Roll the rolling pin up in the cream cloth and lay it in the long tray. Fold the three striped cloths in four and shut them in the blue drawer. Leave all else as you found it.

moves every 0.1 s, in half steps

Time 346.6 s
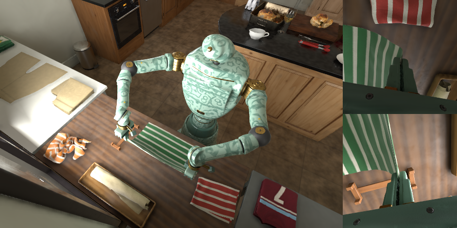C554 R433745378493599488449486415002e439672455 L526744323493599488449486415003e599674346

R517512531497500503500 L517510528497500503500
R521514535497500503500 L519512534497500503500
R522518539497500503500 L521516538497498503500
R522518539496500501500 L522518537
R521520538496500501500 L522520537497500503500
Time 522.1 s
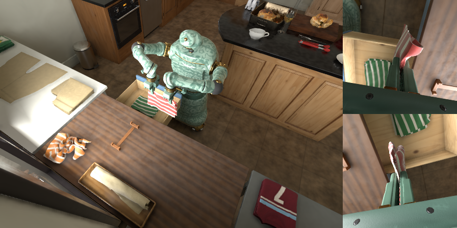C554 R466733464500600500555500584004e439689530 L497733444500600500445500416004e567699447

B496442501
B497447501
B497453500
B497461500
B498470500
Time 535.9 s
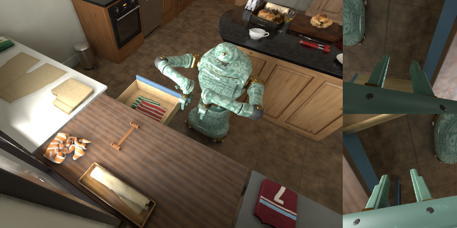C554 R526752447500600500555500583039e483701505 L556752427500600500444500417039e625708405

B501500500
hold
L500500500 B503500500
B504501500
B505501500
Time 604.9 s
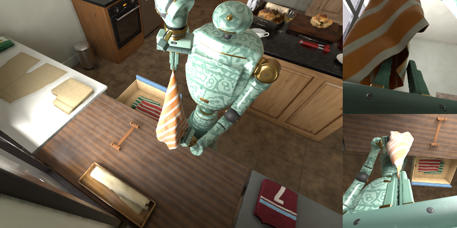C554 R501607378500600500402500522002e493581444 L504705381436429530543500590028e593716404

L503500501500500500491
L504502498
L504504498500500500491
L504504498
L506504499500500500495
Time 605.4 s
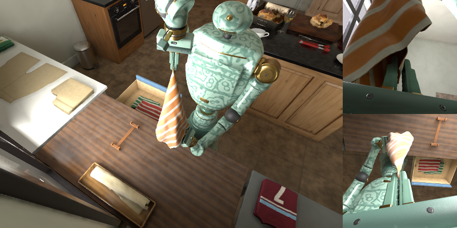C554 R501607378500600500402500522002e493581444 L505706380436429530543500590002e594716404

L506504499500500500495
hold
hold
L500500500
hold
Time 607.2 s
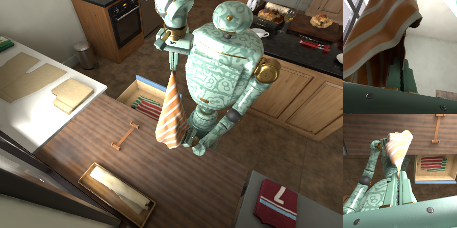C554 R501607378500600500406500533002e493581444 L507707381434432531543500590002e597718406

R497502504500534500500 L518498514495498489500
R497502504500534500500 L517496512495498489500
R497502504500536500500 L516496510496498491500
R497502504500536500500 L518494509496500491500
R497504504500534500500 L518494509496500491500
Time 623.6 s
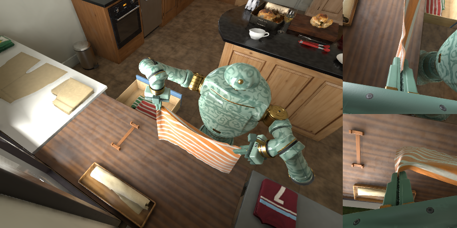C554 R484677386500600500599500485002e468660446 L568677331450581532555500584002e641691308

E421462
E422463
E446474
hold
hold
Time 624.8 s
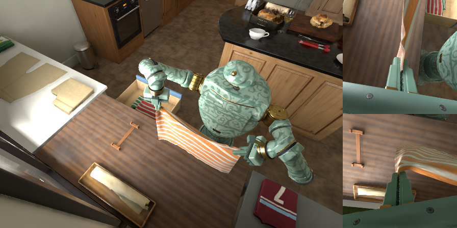C554 R483678384500600500599500485002e469660445 L567679329451581532554500584002e640691308

R477506471497504500500e504496490 L484520470497500500500
R477506471497504500500e504496487 L483522468496500499500
R477508471497504503500e504496487 L483520468
R477512471497504503500e504496487 L482520470497500500500
R477512471499504501500 L482520470497500500500
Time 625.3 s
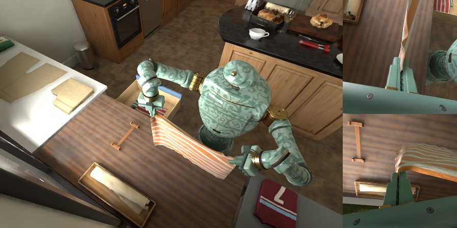C554 R477680377499600498598500482002e470658441 L563684322451582530554501584002e640692308

R477512471499504501500 L483522468496500499500
R477514471499504501500 L483522468
R479514473499504501500 L482522470
R480514471497506503500 L482522470497500500500
R480516471497508503500 L483522468
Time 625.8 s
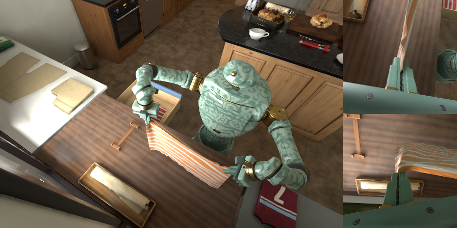C554 R471684368498600497597501477002e470660435 L557690312451583528554503584002e638693308

R480516471499508501500 L484522470497500500500
R482518470497508500500 L482524470497500500500
R480522471497510500500 L482522470e486510501
R480524471499510501500 L483522471497500500500e483512501
R480524471499510501500 L483522471e487510502
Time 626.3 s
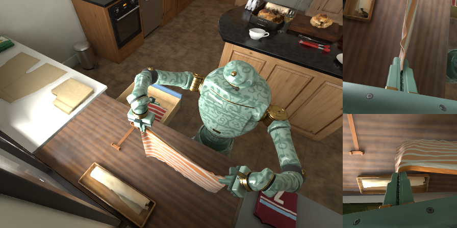C554 R465690360498600495595501469002e470664429 L552697304451583527554505584002e634695309

R482524473497510503500 L483522471496500502500
R483524474497510503500 L483522474
R486518479499508501500 L488516481
R491512486 L492510488
L497504494
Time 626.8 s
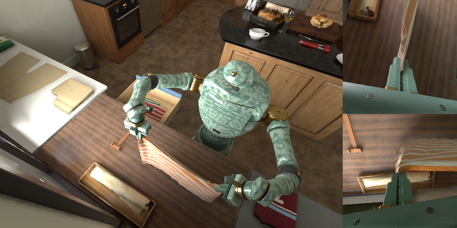C554 R462695354497600494592501462002e471667424 L548702298450583526554506584002e631696309

hold
R500498503
hold
R501500501500502500500
E500504
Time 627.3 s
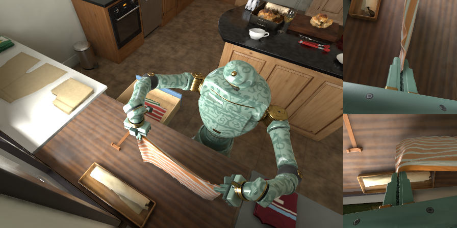C554 R461696353496600494592501461002e471667424 L548702297450583526554507584002e631696309

E501517
E503530
E503531
hold
hold
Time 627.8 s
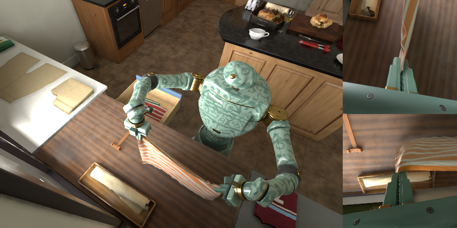C554 R461696353496600494592501461002e471667424 L548702297450583526554507584002e631696309

hold
hold
hold
hold
hold
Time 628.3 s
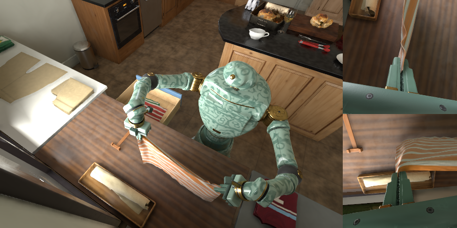C554 R461696353496600494592501461002e471667424 L548702297450583526554507584002e631696309

hold
hold
hold
hold
hold
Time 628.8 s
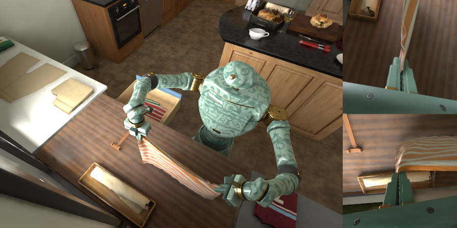C554 R461696353496600494592501461002e471667424 L548702297450583526554507584002e631696309

hold
hold
hold
hold
hold
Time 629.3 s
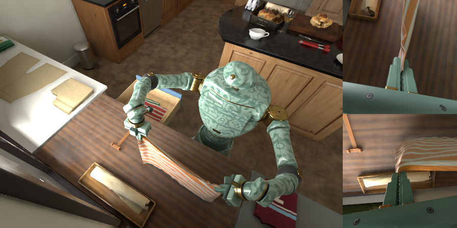C554 R461696353496600494592501461002e471667424 L548702297450583526554507584002e631696309

R503506508497500500500 L504506507499500501500
R506514514496500502500 L509514514497500503500
R512522522497500503500 L513522521496500504500
R516526526497500503500 L516524526494500503500
R518524530496498502500 L519524529496500502500
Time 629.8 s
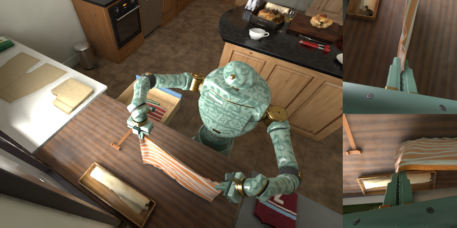C554 R464700357494599491592502461002e467672429 L550707301448582523554510584002e636702309

R521520533496498502500 L521518530496500502500
R521516533497498503500 L520516532497500503500
R522516535497496503500 L521514530497500503500
R522516535499496501500 L521516533
R522516535499496501500 L521516533497500500500
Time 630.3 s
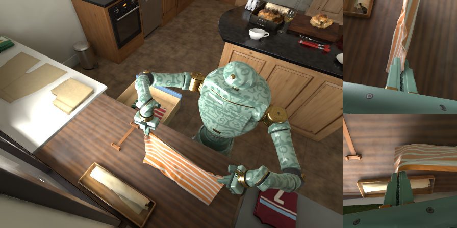C554 R469705366492599488593503464002e463677439 L555712309446582521553514584002e643709310

R521518533499496501500 L520518532496500502500
R521520533497498503500 L519520529e520528508
R520522532499498501500 L519520529499502501500
R518522530499496501500 L519522529499502501500
R518526530499496501500e495526523 L519526529499500501500
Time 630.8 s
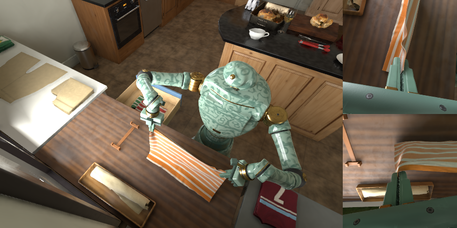C554 R475711374491599485594504467002e461682448 L560717317445582519553517583002e649715312

R519526529499496501500e495536517 L518526528497500500500
R518528528501494501500e495538517 L516528526
R516532526501494501500e498534514 L516530526
R516532526501494501500e498534517 L515532525
R516534526501494501500e499532518 L516532523
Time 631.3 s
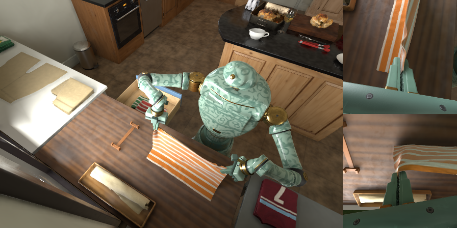C554 R479719382491598485596505471002e460692453 L565725324445582518553518583002e655721315

R515532525503494500500e499528518 L516532523
R516532523503494500500e501526517 L516532526501500499500
R516532526503494500500e502526518 L516532526504500498500
R516534526504494498500 L518532525504502498500
R516534526506494497500 L518534525504502496500
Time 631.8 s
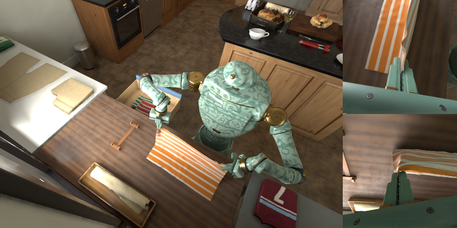C554 R484728388492599486597505477002e460699458 L569734331446582520553516583002e661727319

R515532522506494497500 L516532523504500496500
R511524518504494498500e502516510 L512524519
R509516514503496500500 L509514514501500499500
R504508507 L504506507
hold
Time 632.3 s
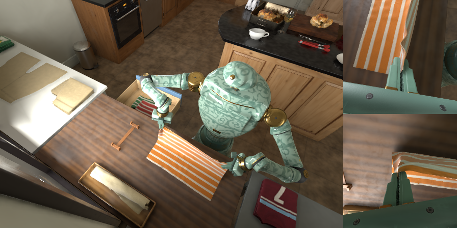C554 R486734392494599489598504480002e461702461 L571740335447582522554512584002e664730321

hold
hold
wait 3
R500508500504498498500 L503508500504500498500
R500518497510498495500 L504518498508500494500
R500524492514502494500 L507526496512500492500
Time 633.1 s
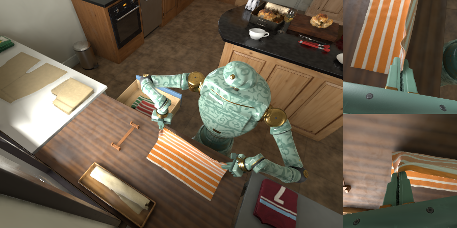C554 R486736392495600492598503481002e461703459 L572742335449582524554509584002e665730321

R495524485515504492500 L505528494515500492500
R492520479514504491500 L500524489515500492500
R489516476511506494500 L494516483513500495500
R486514474510506495500 L491512478510500495500
R485512472510508495500 L491510478510500495500
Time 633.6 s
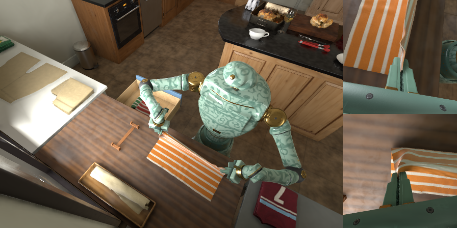C554 R484742386502600505597499476002e461704450 L571748331453581535554495584002e663732321

R485512475508508494500 L491512478510500495500
R485514475508508494500 L489512479511500497500
R488514475508510497500 L489514479511500497500
R488516475508510497500 L491516478508500497500
R488518475508512497500 L491516478508500497500
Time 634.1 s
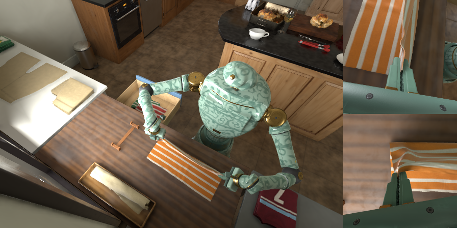C554 R480746379508599513595497468002e462705441 L568751325456579543554485583002e658732320

R486518476508512497500 L489514479508500497500
R486520476507512498500 L491516481508498497500
R488520478507510498500 L491518481507498498500
R491522478507510498500 L491520481507500498500
R489522479507510498500 L492520482507500498500
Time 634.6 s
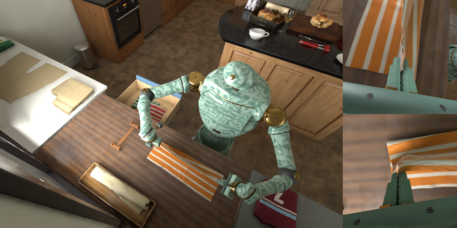C554 R477751372512597519591497458002e463707433 L565756319458576549553478582002e654732319

R488526481507512498500 L491520483507498498500
R488526481506510500500 L492520485507498498500
R489526482506510500500 L492520485506500497500e482508502
R491526483506510500500 L494520486506500497500
R491528483506510500500 L492522488506500500500
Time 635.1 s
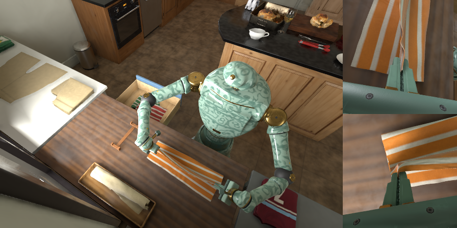C554 R474758367515596524587499450002e466709426 L563761315459574553552472580002e649734319

R491528483506510500500 L494522489506498500500
R492528485506508500500 L494520489506498497500
R492530488506508500500 L494520489504500496500
R493532490506508500500 L493520490503500497500
R493532490506506500500 L494518492503500497500
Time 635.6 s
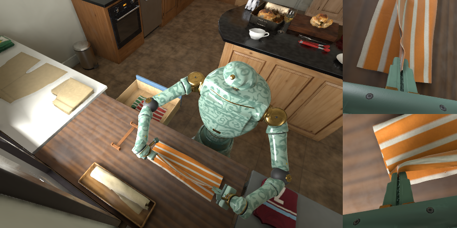C554 R471767363518594529582502443002e470713419 L560768312460572557551466579002e644734319

R496524493504504498500 L498512493504500498500
R497514494503504500500 L498508496
R500506497
hold
L501500501
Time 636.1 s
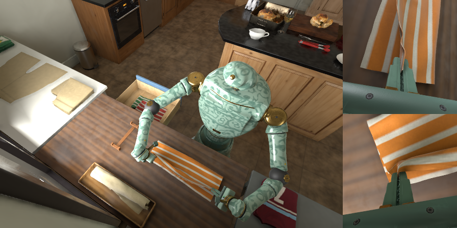C554 R470771362519593531580503441002e472714416 L560770311461571558551464578002e643734319

hold
hold
hold
R502488504497498500500 L501494501499500499500
R503478508496496502500 L502490504
R506470511494494500500 L503484506496500502500
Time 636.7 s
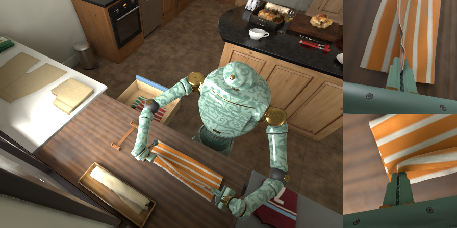C554 R471769362518594529581502442002e470713418 L560769311461572557551465579002e643734319

R508464512494494500500 L504482507494500500500
R509462514493494502500 L504480507494502500500
R511464518493494502500 L506480508494502500500
R512466519493492502500 L507480510494502500500
R512466519493492502500 L506480511494500500500
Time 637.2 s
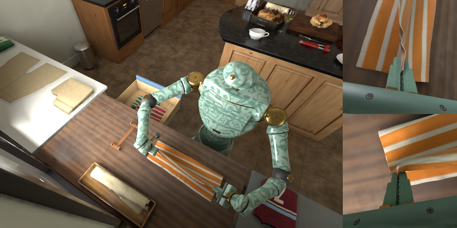C554 R473760366515596524585500447002e466710425 L561765313461575554552469580002e646733318

R513466521492490500500 L508478512496500502500
R515468522492488500500 L509478514494500503500
R515470522493486502500 L509478514494500503500
R515470522493488502500 L509480514497500503500
R516472526493488502500 L510478515497502503500
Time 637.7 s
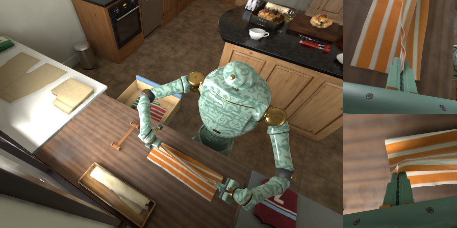C554 R477751372511598518590498457002e463707433 L563759316459576550552474581002e651732319

R518476528493486502500 L511478518494502503500
R518478528493486502500 L512480519494500503500
R519480529493486502500 L513480518496500504500
R521484530493484502500 L512480519496500504500e517506508
R521486530493482502500 L512480519493500504500
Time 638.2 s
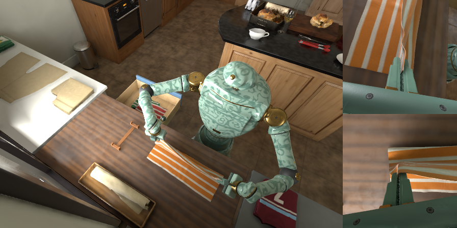C554 R482746379507599512595497469002e462706442 L566754321457577547553480582002e656732320

R520488532493484502500 L513482521493500504500
R521488533493484502500 L513482521493500504500
R521490533493482502500 L515484522493500504500
R521492533494482503500 L515486522493500504500
R521496533494482503500 L513488521493502504500
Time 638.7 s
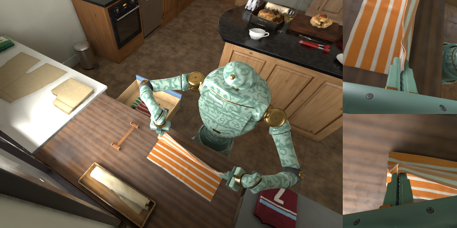C554 R487743388504600506599497485002e461705451 L570750326453578541554488583002e662732322

R521500533494482503500 L515490522492502503500
R520506532494482503500 L513492521490500505500
R519512529496482502500 L512494519493500504500
R515514522497486500500 L510498515496500504500
R509512514499492501500 L506498508497500503500
